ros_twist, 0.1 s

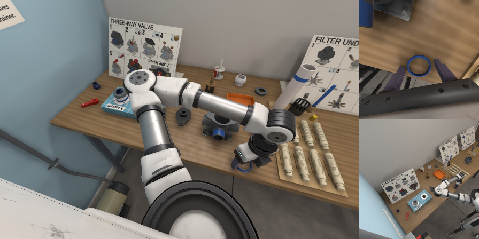R 503 -146 834, 1 0 -100, 53 -85 0, 74. Base. Camera 243 21 1333, 60 18 -78, 28 -96 0

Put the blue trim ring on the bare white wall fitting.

twist: {linear: {x: 0.000, y: 0.000, z: 0.000}, angular: {x: 0.00, y: 0.00, z: 0.00}}
gripper: {position: 0.049}
cmd_vel: {linear: {x: 0.000, y: 0.000}, angular: {z: 0.00}}
